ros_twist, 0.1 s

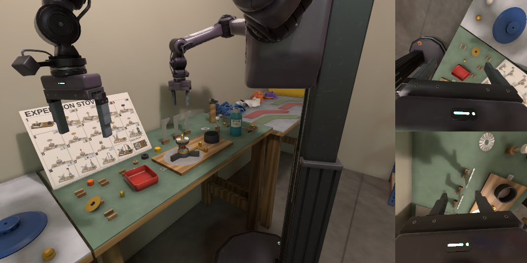R 487 -295 183, 0 0 -100, -100 2 0, 62. L 467 367 281, 0 0 -100, 100 1 0, 110. Base. Camera 98 706 434, 27 -89 -36, -96 -27 -4

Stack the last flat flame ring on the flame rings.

right_twist: {linear: {x: 0.001, y: -0.003, z: -0.001}, angular: {x: 0.00, y: 0.00, z: 0.00}}
right_gripper: {position: 0.062}
left_twist: {linear: {x: 0.000, y: 0.000, z: 0.000}, angular: {x: 0.00, y: 0.00, z: 0.00}}
left_gripper: {position: 0.110}
cmd_vel: {linear: {x: 0.020, y: 0.056}, angular: {z: -0.50}}
